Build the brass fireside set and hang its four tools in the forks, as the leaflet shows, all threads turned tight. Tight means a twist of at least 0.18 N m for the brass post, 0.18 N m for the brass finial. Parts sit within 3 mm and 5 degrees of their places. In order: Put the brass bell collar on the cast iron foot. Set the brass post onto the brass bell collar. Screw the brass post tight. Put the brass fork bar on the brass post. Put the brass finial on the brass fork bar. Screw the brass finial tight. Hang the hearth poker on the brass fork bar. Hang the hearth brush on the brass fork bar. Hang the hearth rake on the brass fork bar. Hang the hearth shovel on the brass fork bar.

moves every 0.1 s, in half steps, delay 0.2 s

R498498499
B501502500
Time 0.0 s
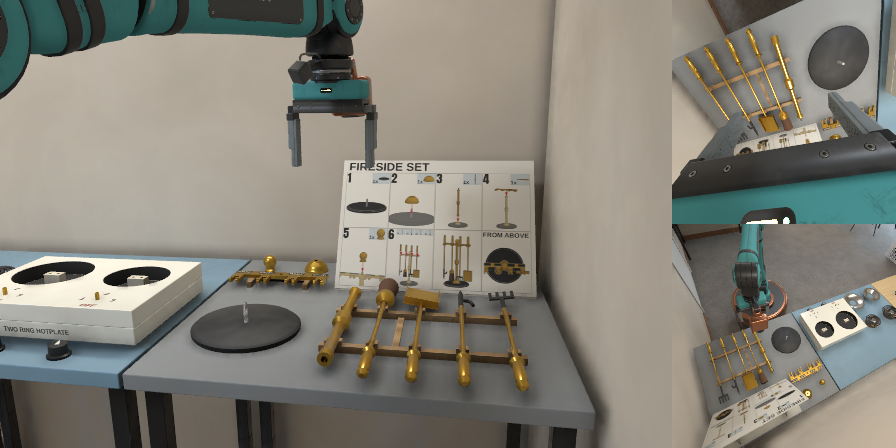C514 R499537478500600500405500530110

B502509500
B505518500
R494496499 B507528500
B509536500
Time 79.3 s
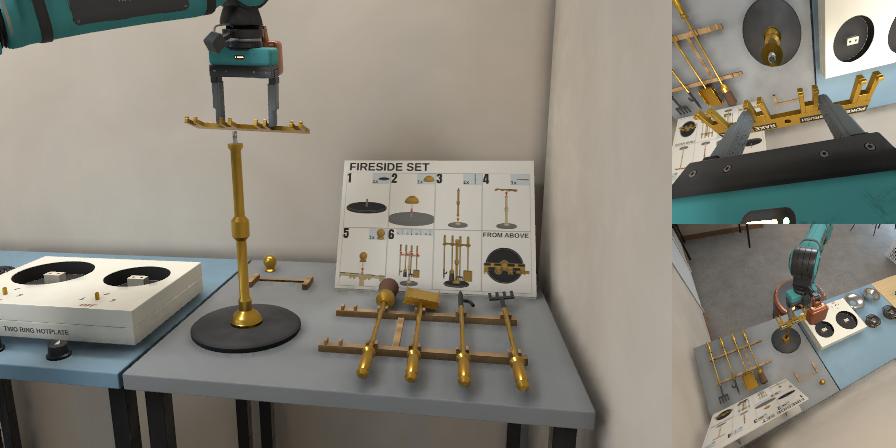C514 R460518507497599515402494518086

R484502434526500487500
R488514455517500489500
R492520473510502494500
R493518487
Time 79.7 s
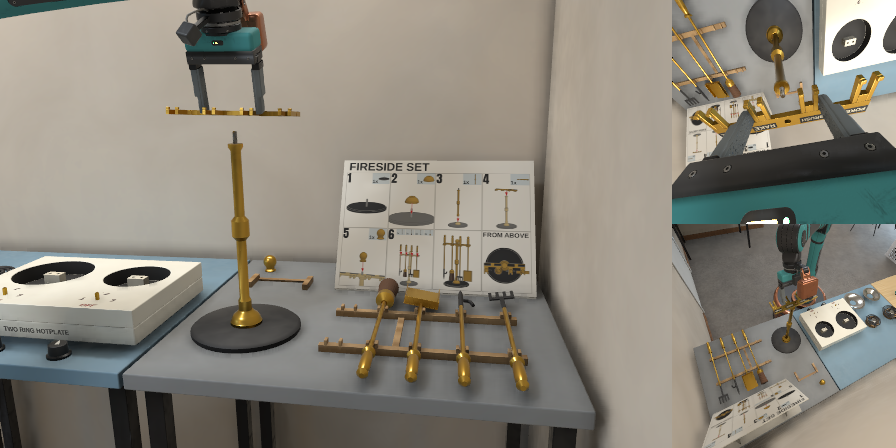C514 R457516494504595531401499517086

R497514494503500499500
R497506496
hold
hold
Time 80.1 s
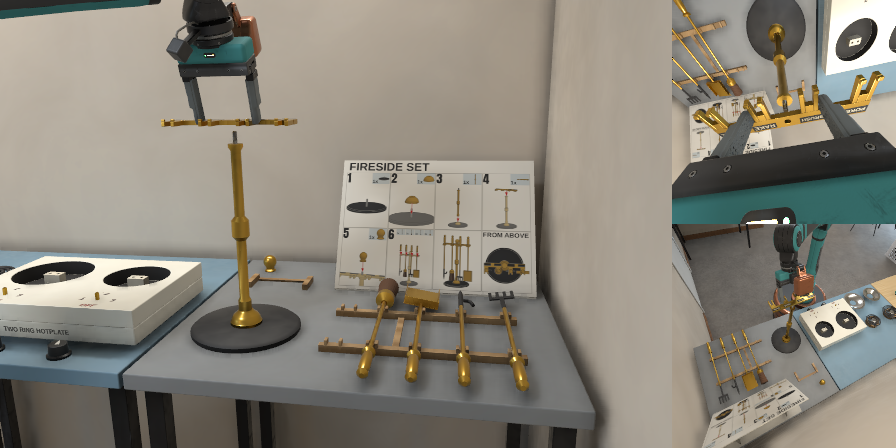C514 R456520492506594534402500518086

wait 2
R496498498501502498500
R496500498
R496504498
R497506496
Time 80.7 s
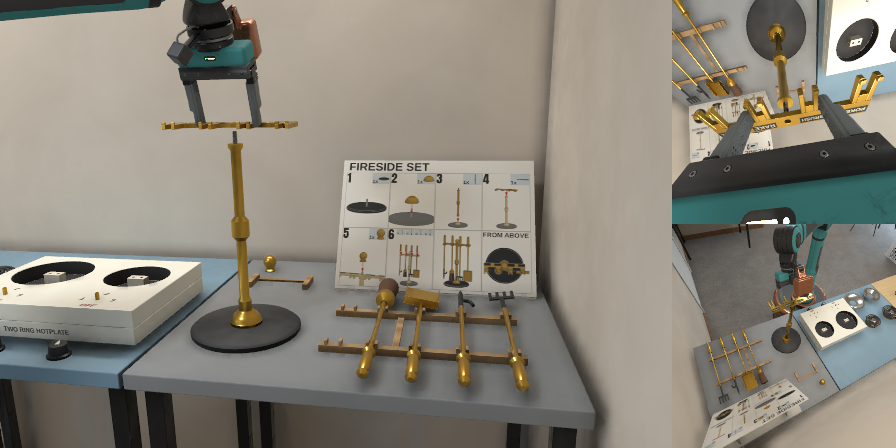C514 R456521491507594534402500518086

R497508496
R496508498
R496508498
R498508499
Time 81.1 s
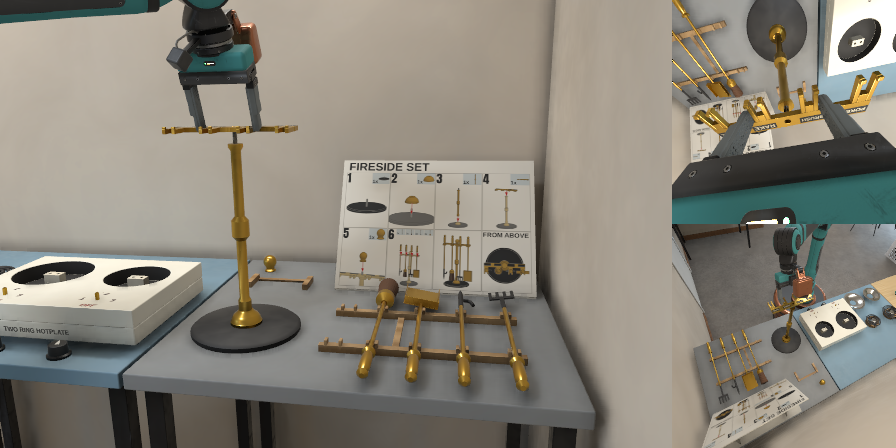C514 R456523491507594534402500518086

R498508499
R496508498
R496508498
R496508498
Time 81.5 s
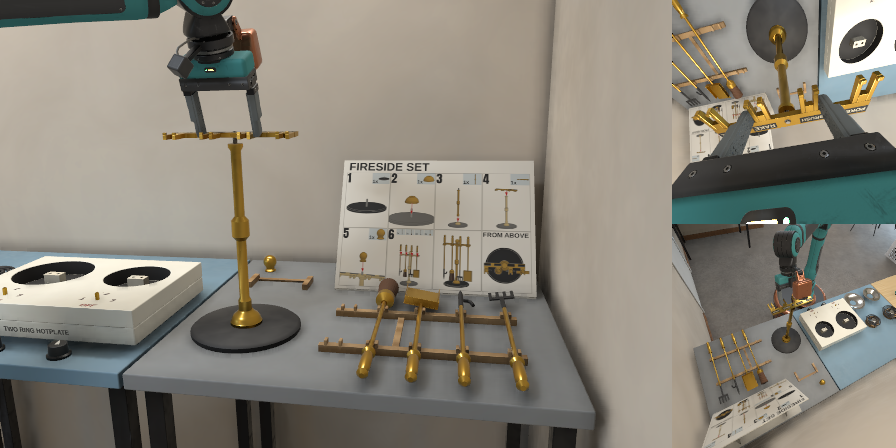C514 R456525491507594534402500518086

R496508498
R496506498
R496504498
hold
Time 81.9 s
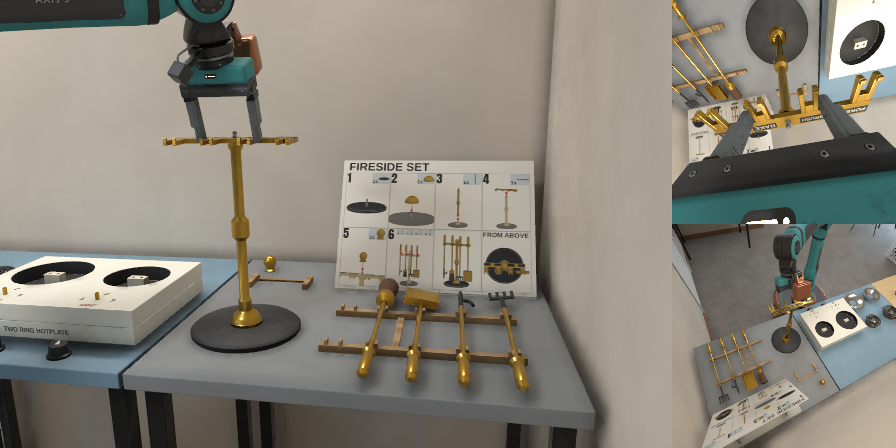C514 R456527491507594534402500518086

hold
R498496499500500500500
hold
hold
hold
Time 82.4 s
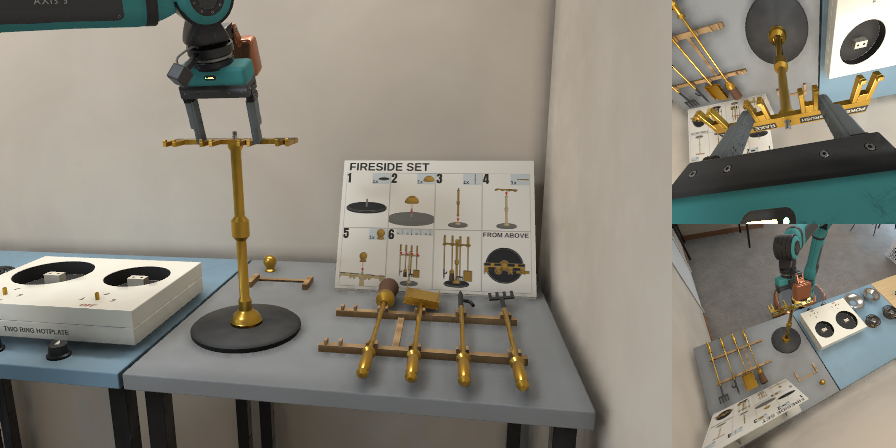C514 R456527491507594535402500518086

hold
hold
R496498498500500500512
hold
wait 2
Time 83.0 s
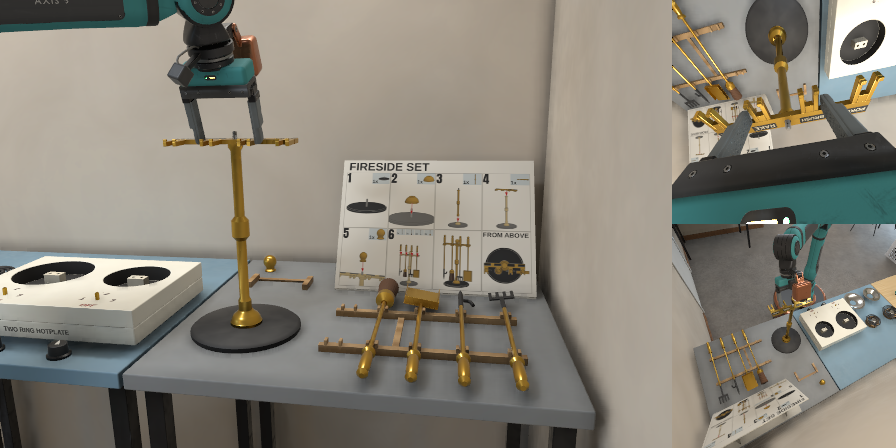C514 R456527491507594534402500518098

R498496499
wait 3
R496490498
R496482495500500500495
R496470495
R498462499500502500485
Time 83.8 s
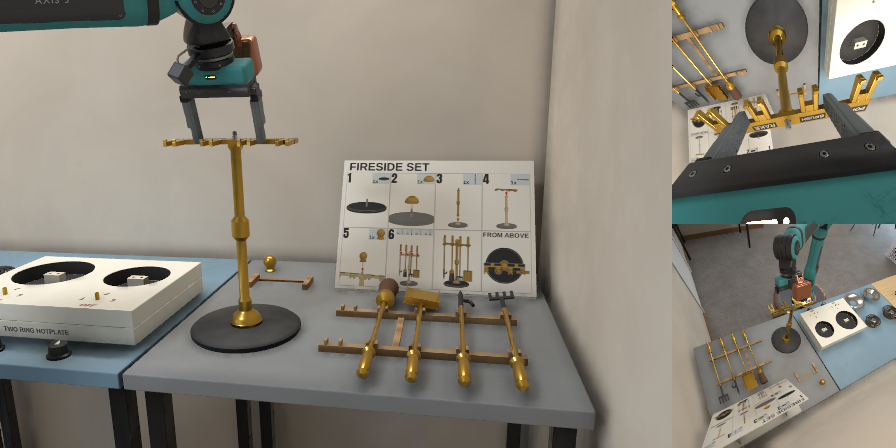C514 R456526491507594534402500518098

R499460513501504498500
R502464533503506499489
R505480557504508497500
R509498583505510498489
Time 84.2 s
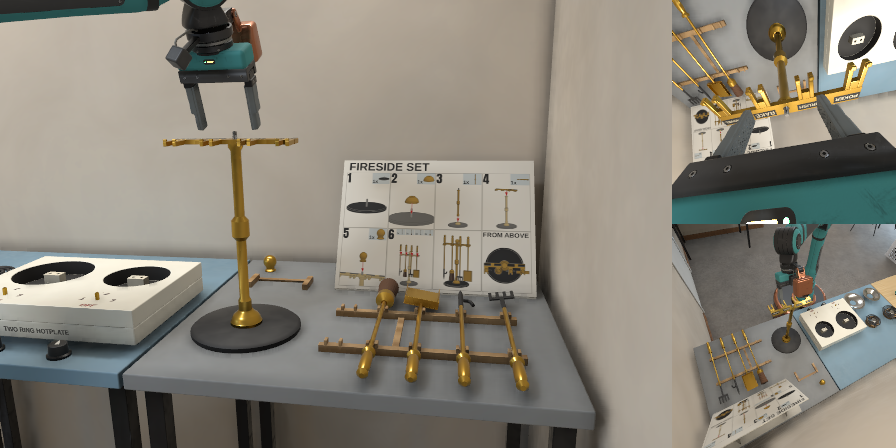C514 R456520493508593535402501520072

R512518607506514497500
R515530622508516498494
R514540631508518498500
R513546633508518498500
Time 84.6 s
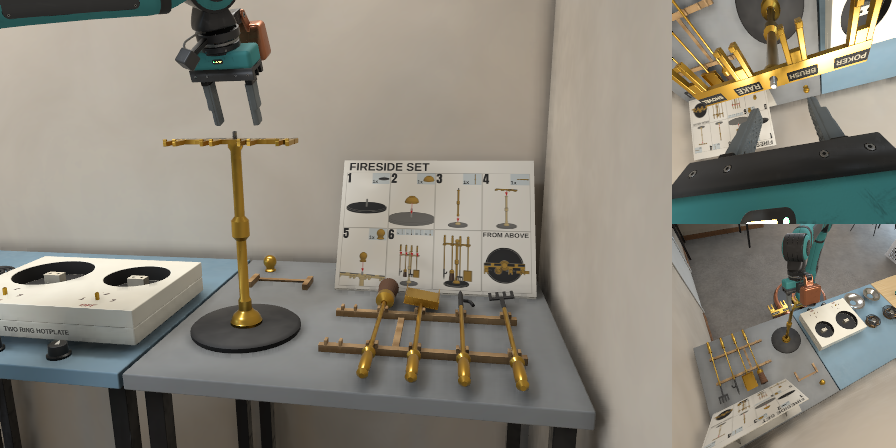C514 R459522511512592537404501528055

R510556627511520497500
R507564620512520495500
R502578608512522495500
R496590598512524495500
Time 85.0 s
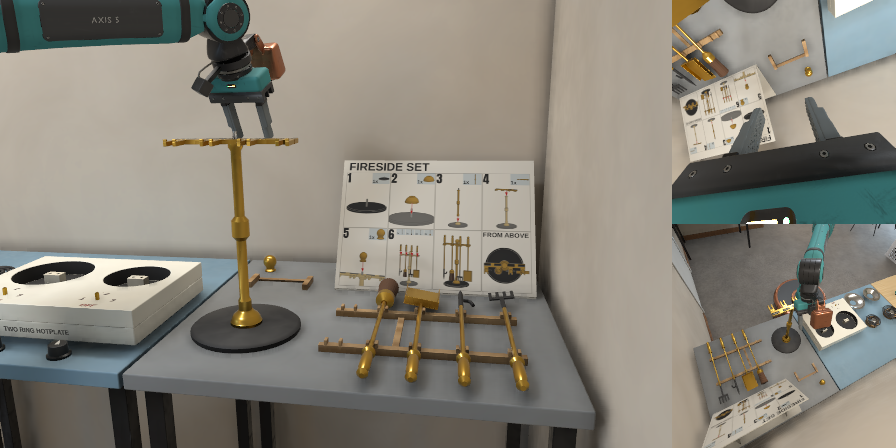C514 R462532533517590540408500539055

R492604589511526492500
R487610582511528492500
R483612577511526492500
R481614576511526492500
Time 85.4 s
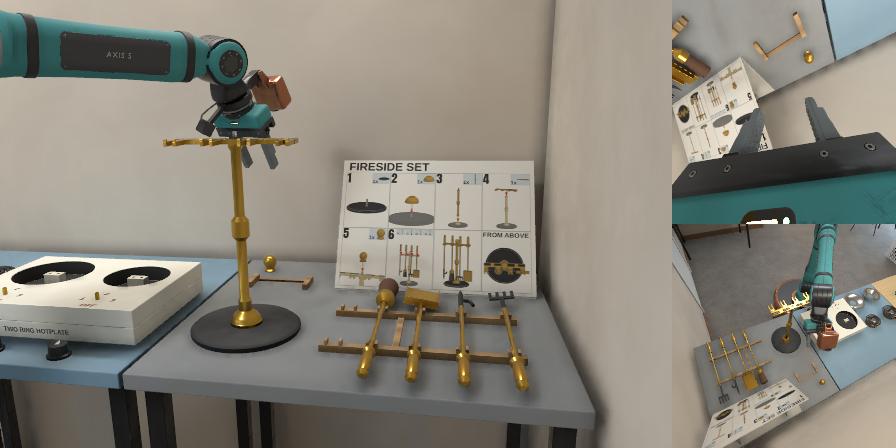C514 R461549550527587542415501553055

R478612577511524492500
R475608578511524492500
R475602578509522491500
R476598573508522493500
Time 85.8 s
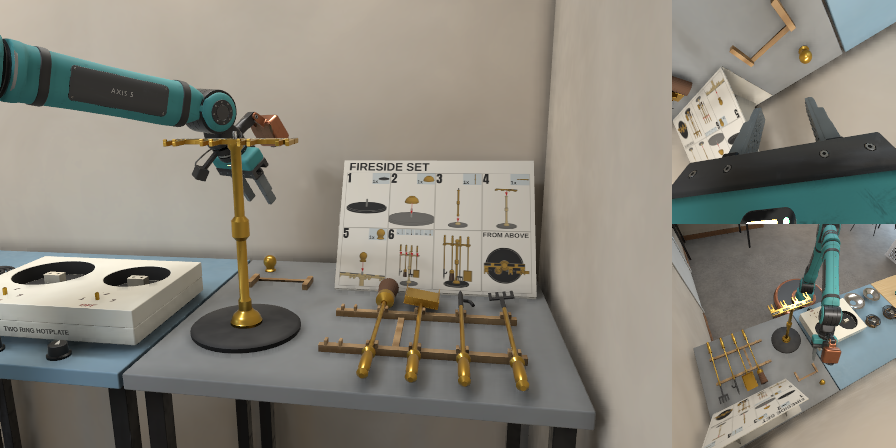C514 R458570564537583542424500565055

R478586565507518492500
R480570553506516494500
R485548540505510496500
R490532526504506497500
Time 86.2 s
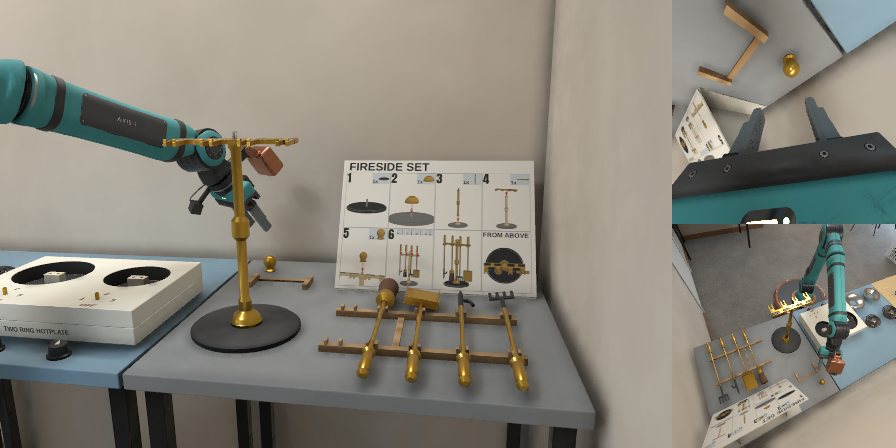C514 R455586577546579541433501574055

R495516513
hold
R497498501
hold
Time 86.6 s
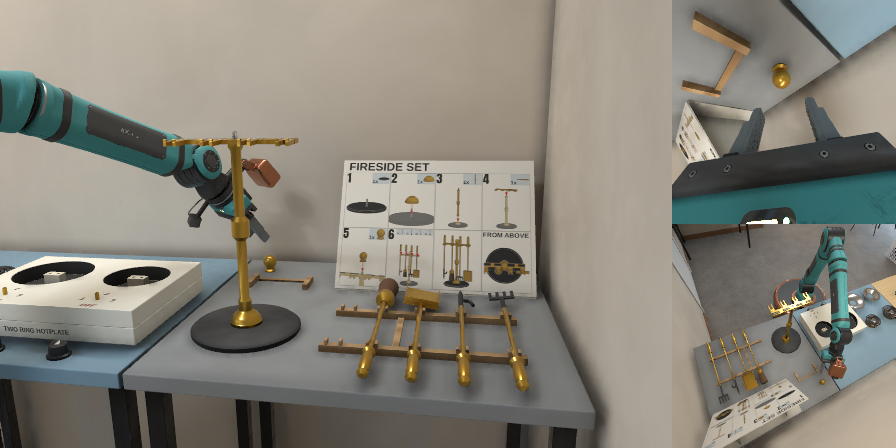C514 R454591580548578541435500576055

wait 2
R500502500500502500500
R504510502
R508526507
R512538511500500500495
R516548513
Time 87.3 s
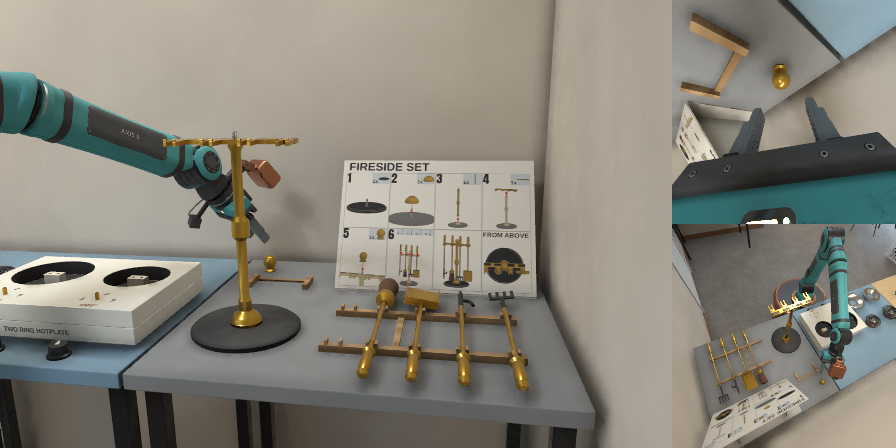C514 R454592581548578540435500576055

R519552515500500500492
R517550514
R516546513
R512538511
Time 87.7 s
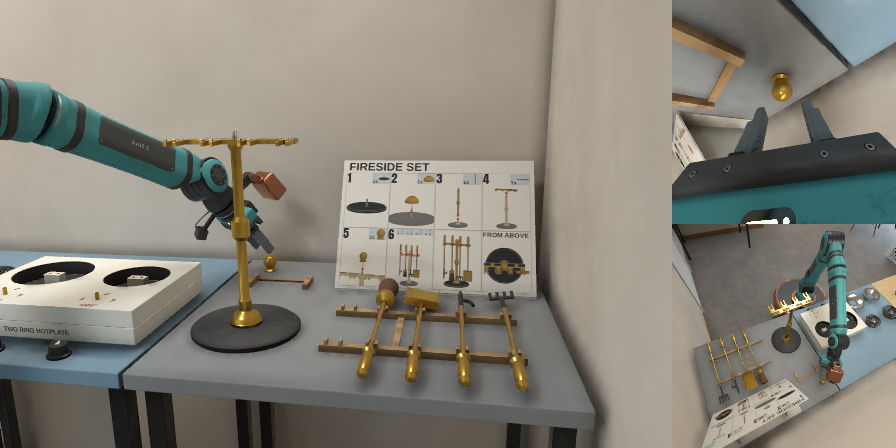C514 R457601583548578540435500576046

R510530508501500498500
R506522506
R504514505
hold
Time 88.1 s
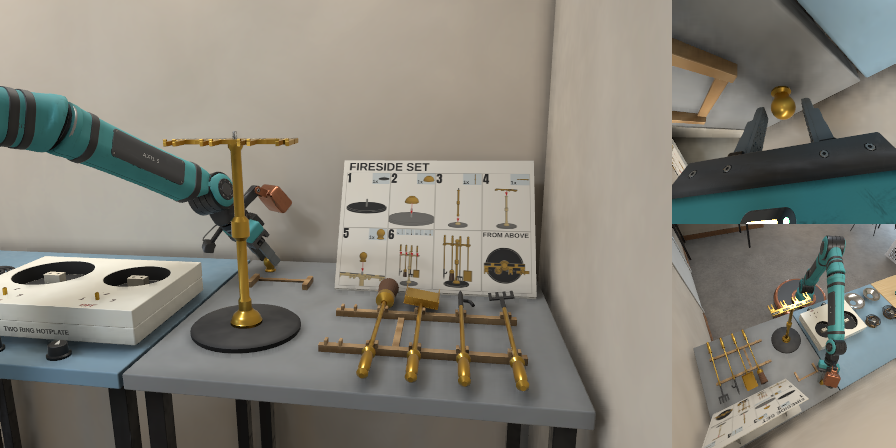C514 R460608585548578540435500576046

hold
hold
R498496499500500500460
R498496499500500500460
R498498499500500500460
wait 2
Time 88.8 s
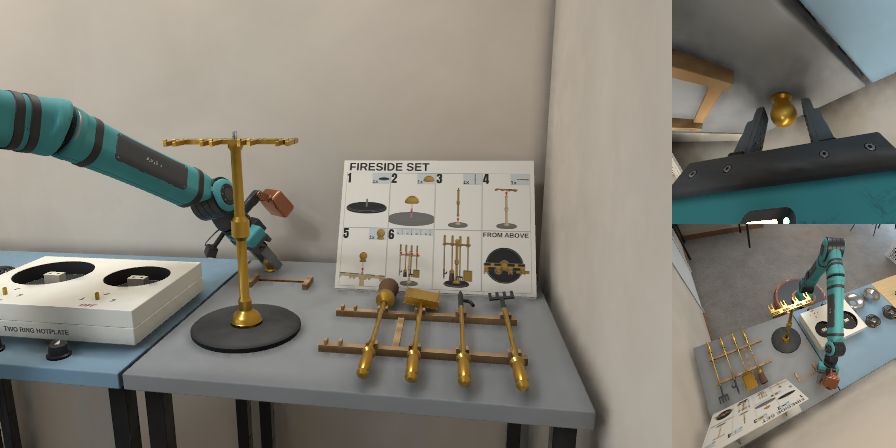C514 R460610586548578540436500576046

R498496499500500500469
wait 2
R498492499
R498488499
R498476499
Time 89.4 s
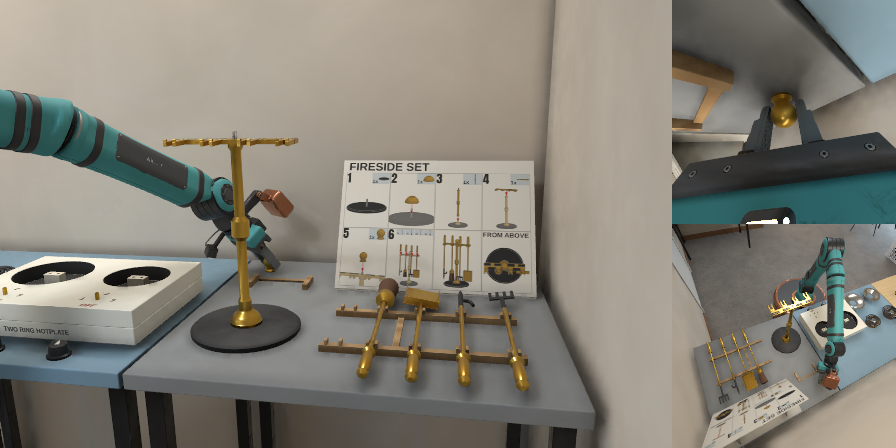C514 R460610586548578540435500576031

R496464498
R496454498
R497450496
R498454499
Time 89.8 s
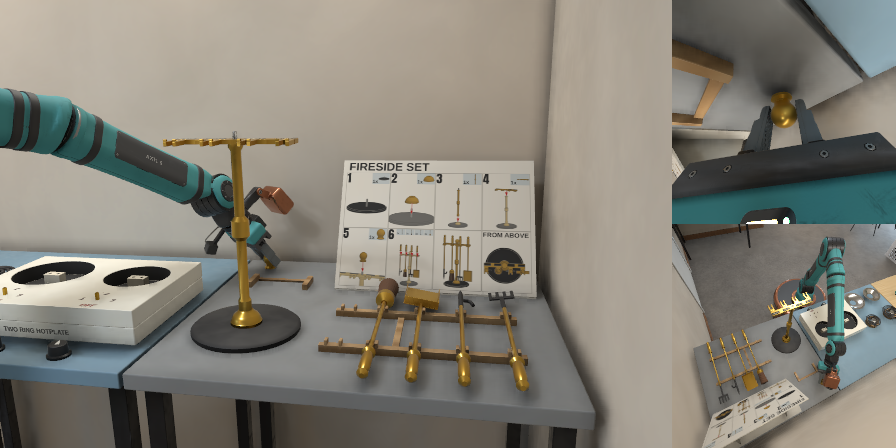C514 R460606586548578540436500576031

R498464499
R498478499
hold
hold
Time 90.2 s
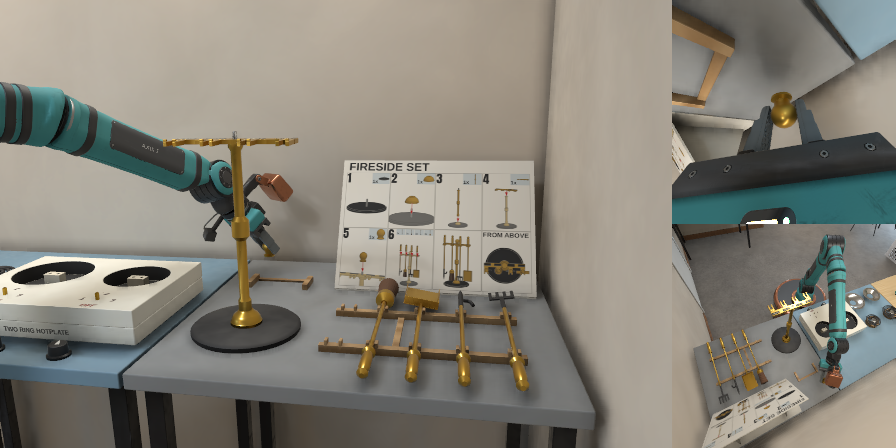C514 R460599586548578540436500576031

hold
R497486496
R499476490
R498458478
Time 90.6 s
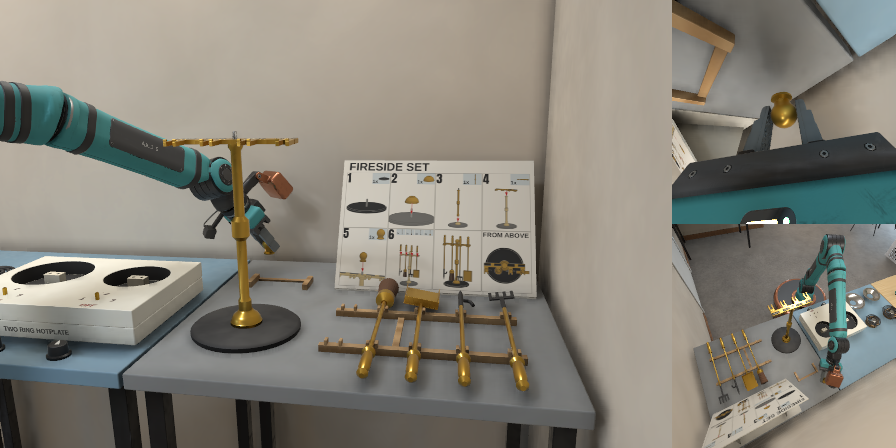C514 R460599586548578540436500576031

R498444462500502500500
R497424443500504500500
R497410430500504500500
R498398417500504500500
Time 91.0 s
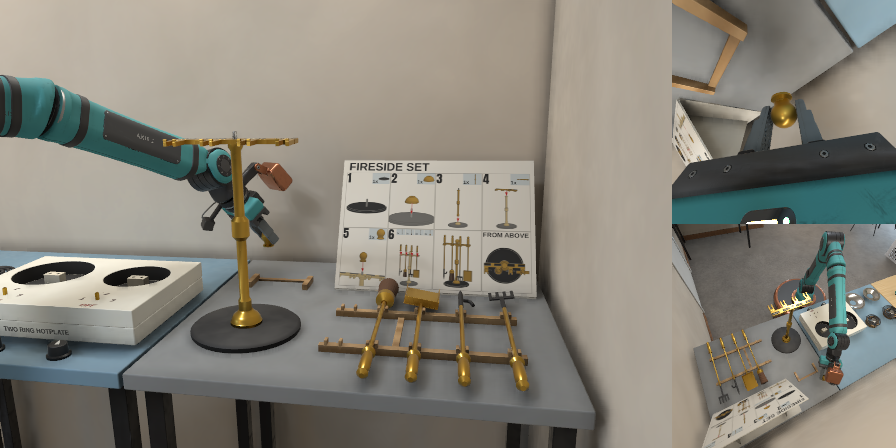C514 R460590580548578540436500577031

R498394408500506500500
R499392403500506500500
R496388404498506499500
R496386404498506499500
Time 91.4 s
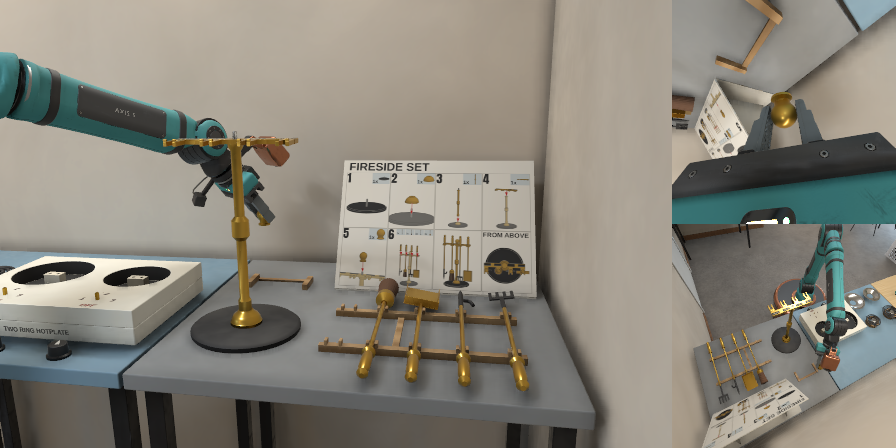C514 R460572565549578539439500579031

R498384405
R497384407500504500500
R497386407500506500500
R496386409
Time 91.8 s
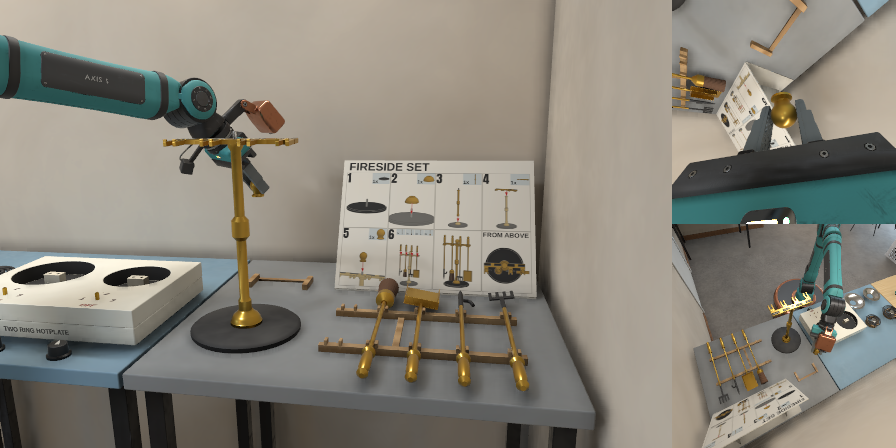C514 R460553548550578537441500581031

R497386407500506500500
R496392404
R497400398498506499500
R495406392498506499500
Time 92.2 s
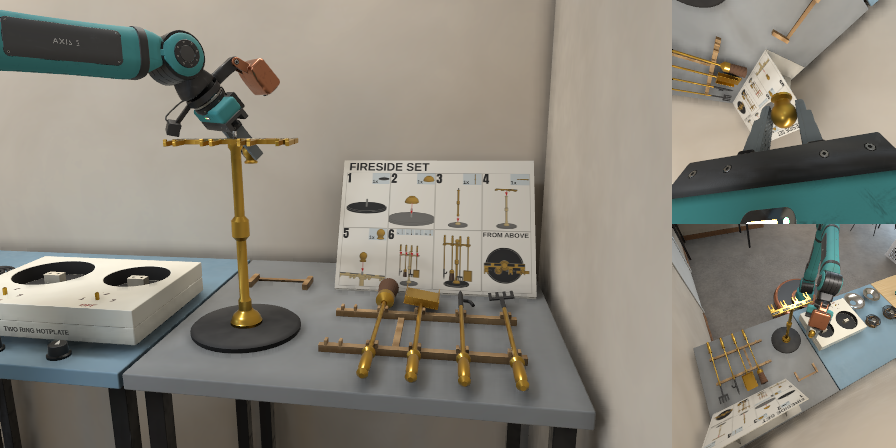C514 R460534532551578535443500582031

R496416388498506499500
R496430391500506500500
R497444398500506500500
R497466414
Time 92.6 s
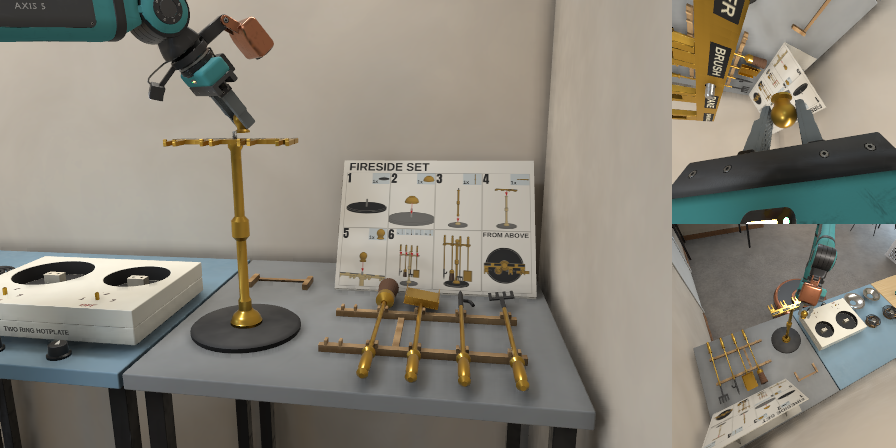C514 R459519513552578534446500584031

R496482432500504500500
R497500455
R498510471
R496516486
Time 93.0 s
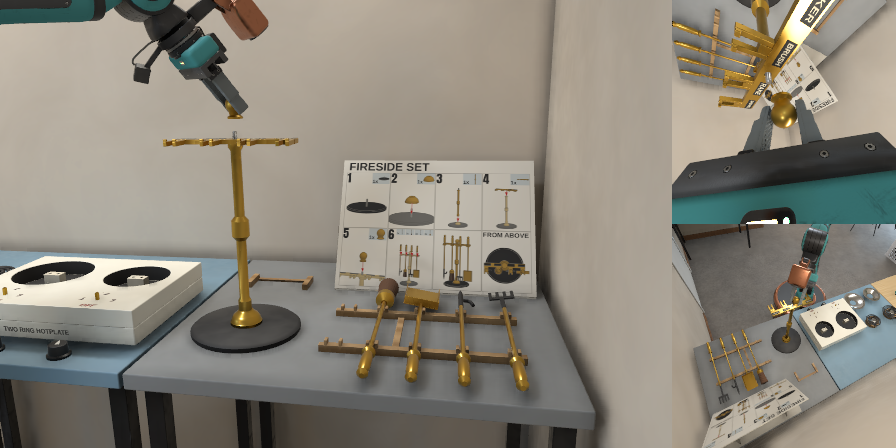C514 R459515500553578532448500586031

R497514494
hold
hold
hold
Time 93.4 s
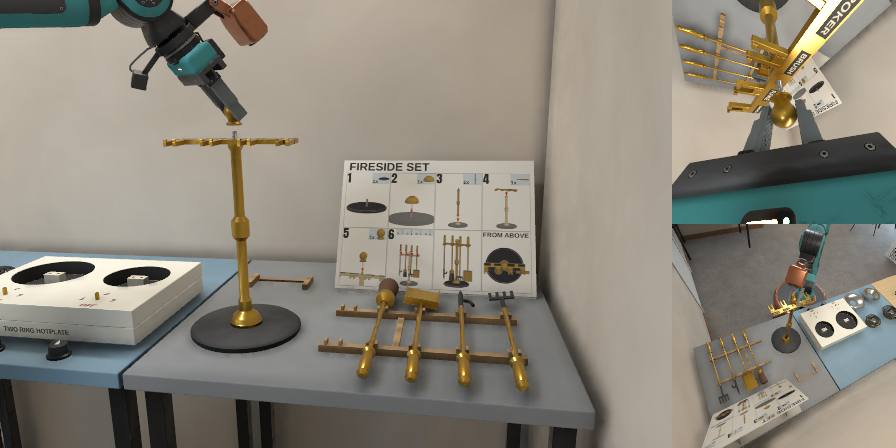C514 R459518498553578532448500586031

hold
R498498499
hold
R498502499
R496504498
R496506498
R496508498
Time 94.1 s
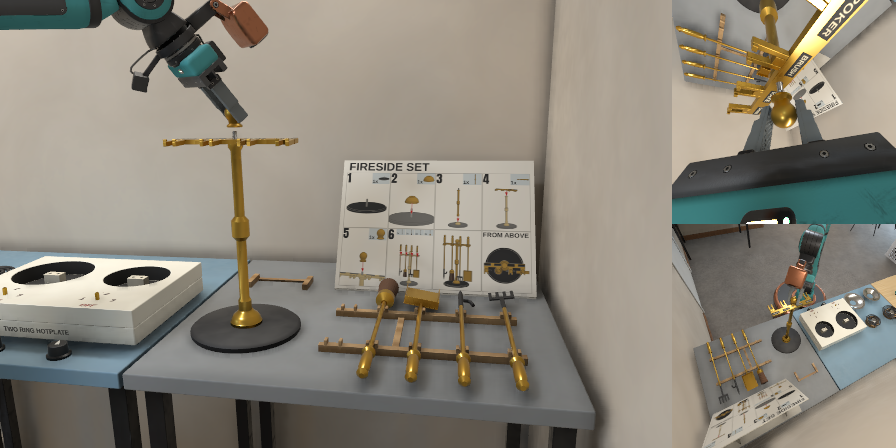C514 R459518498553578532448500586031

R498508499
R498508499
R498508499
R496508498
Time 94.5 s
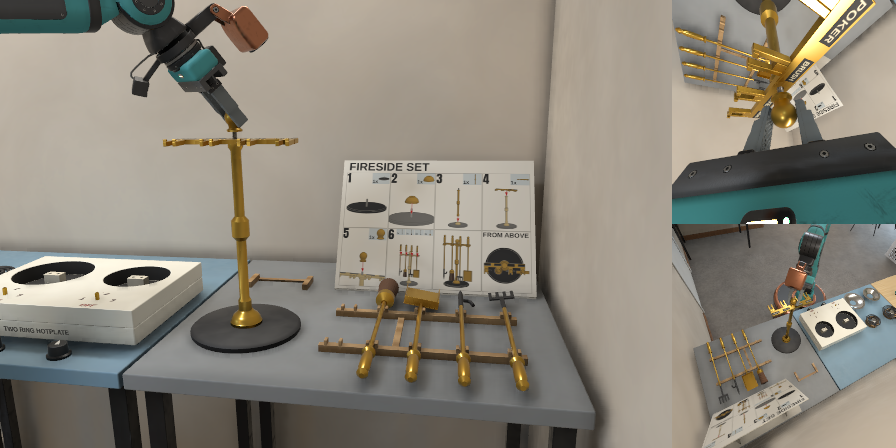C514 R459520498553578532448500586031

R496508498
hold
R498496499
hold
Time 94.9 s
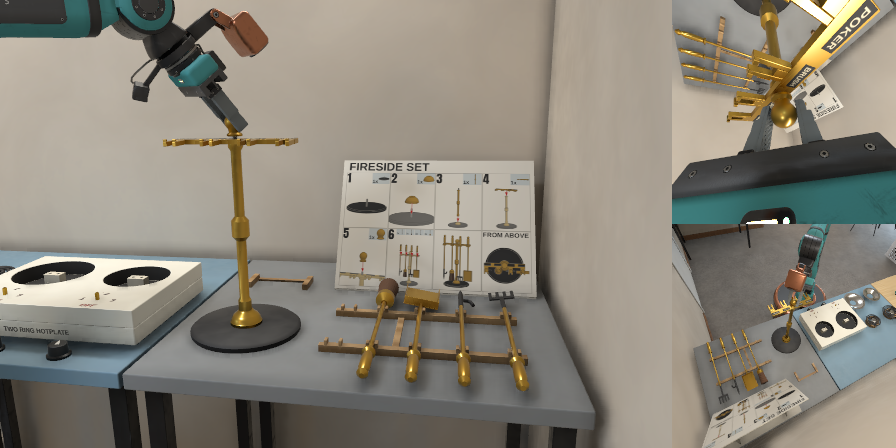C514 R459522498553578532448500586031

hold
hold
hold
hold
R498496499501500498515
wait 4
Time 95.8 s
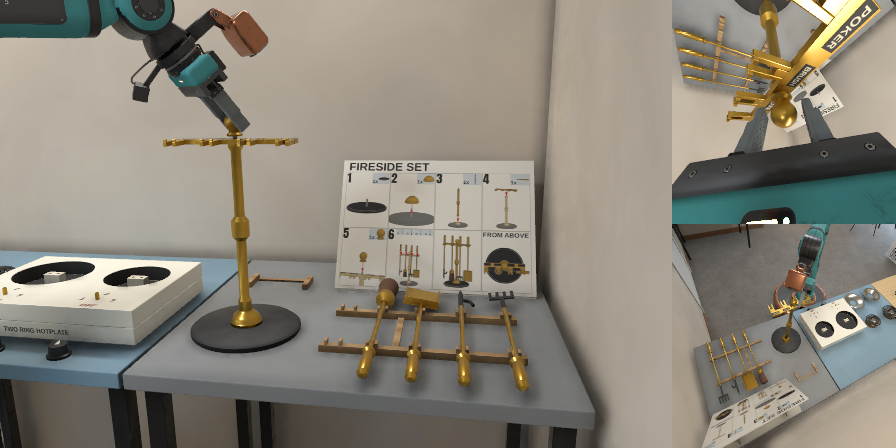C514 R459522498554578532448500586046

hold
R496498498496492503500
R496498500492482507500
R494498499483466514500
R494498499479450518500
R492498498471432523500
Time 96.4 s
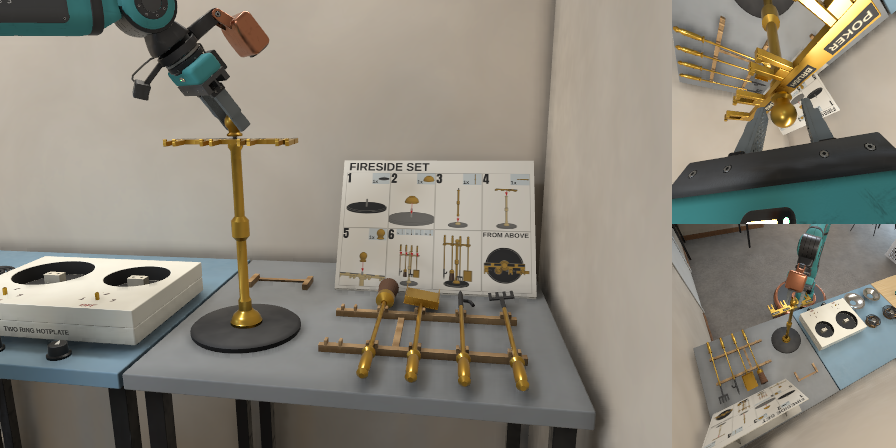C514 R459522498548581533440502580046

R490498497466420525497
R490498497461410522500
R490498497459404516500
R491496495457398511500
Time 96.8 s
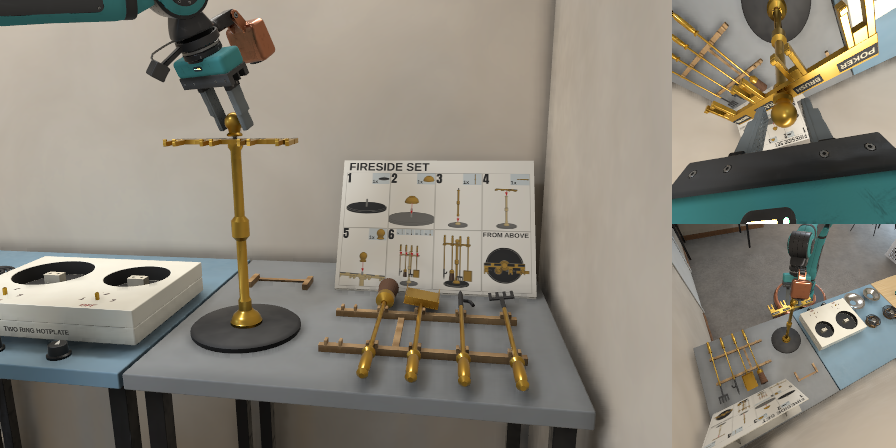C514 R458522498521593531411505545043

R494496494459396505500
R494496494462404502500
R496498495466416500500
R496498495472436501500
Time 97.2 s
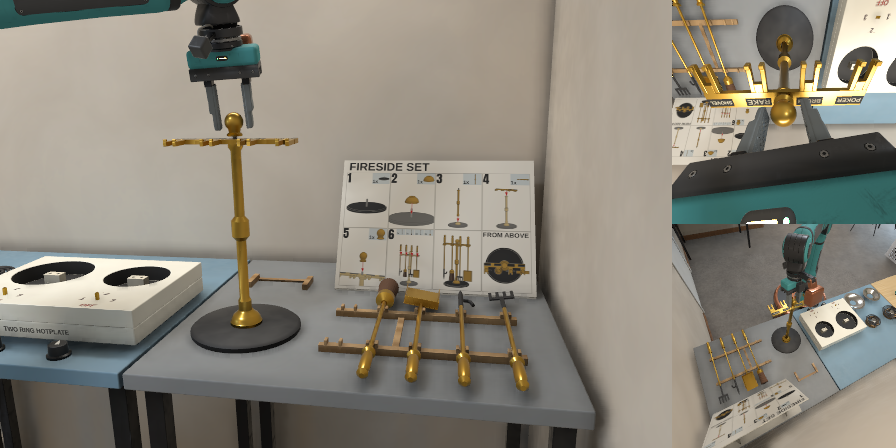C514 R457522498503599514401505484043

R498498495481456501500
R497498496490476501500
hold
R496496498
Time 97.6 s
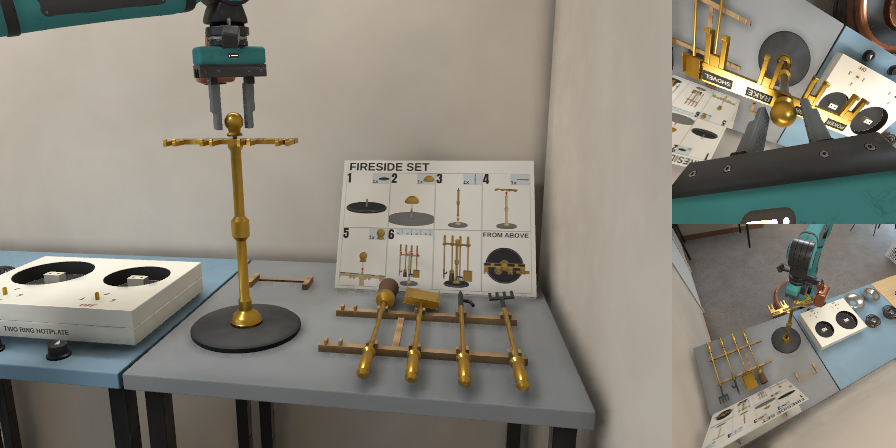C514 R457522497500600501412500453043

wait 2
R500496500
R500496500500500500484
hold
R498498499
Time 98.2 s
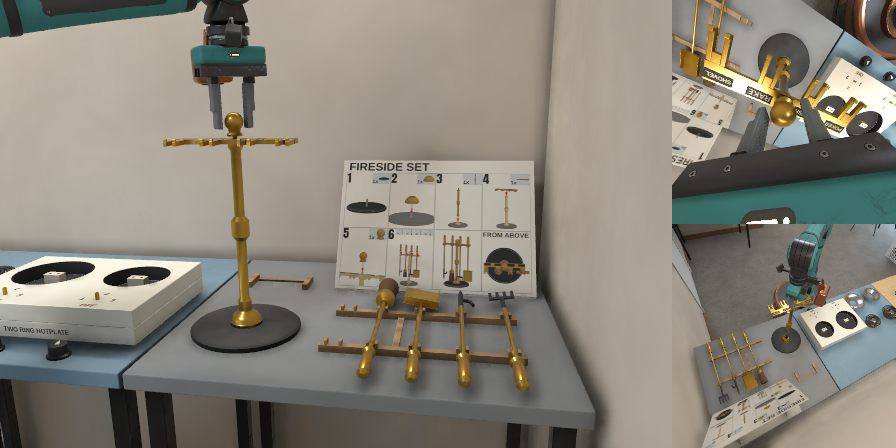C514 R457522497500600501412500452041

hold
R498498499500506500500
R498498499500544500500
R498498499500586500500
R498498499500618500500
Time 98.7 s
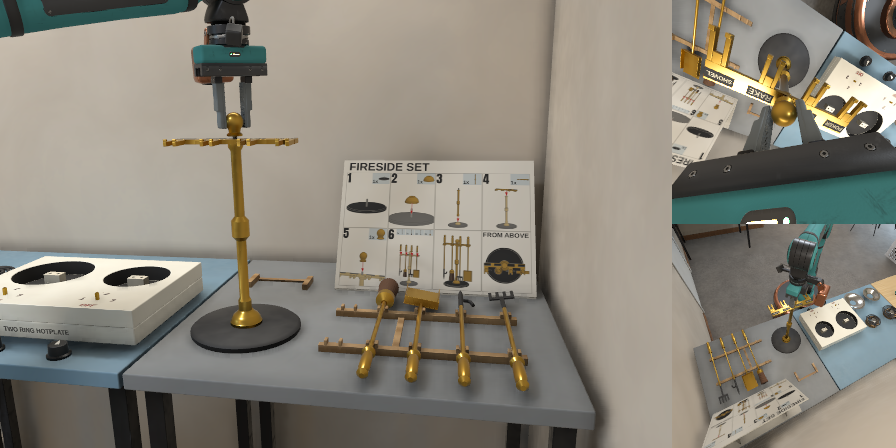C514 R457522497500600501411500455031

R498498499499628497500
R498498499499630497500
R498498499499630497500
R498498499501630498500
